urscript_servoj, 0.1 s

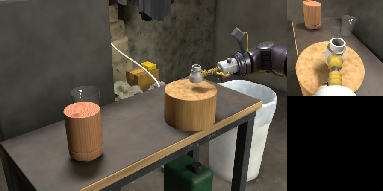R joints 17 84 189 201 81 -80 63, 962 -81 128, 44 88 -17, 86 -35 37, 0. Torso joints 476. Camera 395 557 463, 71 -56 -42, -62 -78 -2
servoj([0.2951, 1.4614, 0.189, 0.201, 1.4136, -1.3926, 1.1045])
rq_move(255)
set_torso([0.476])

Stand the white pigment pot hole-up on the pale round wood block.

servoj([0.2939, 1.4466, 0.190, 0.202, 1.4100, -1.3875, 1.0852])
